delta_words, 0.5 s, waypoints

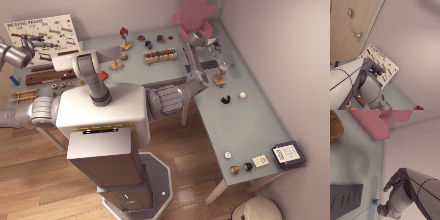R 358 1062 1123, 61 70 -36, 54 -3 84, 23, tips 14 23 134, 16 78 135, 7 47 80, -11 43 72. L -613 756 900, 56 43 71, 82 -14 -56, 104, tips 9 10 133, 25 -112 135, 6 -113 135, -11 -113 131. Base. Camera 1954, -1 85 53, 100 1 0

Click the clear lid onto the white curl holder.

R right 99 down 19 near 12 cw 9 open 1t500500500i500500500m500500500r500500500 L right 0 tipaway 0 B500500500
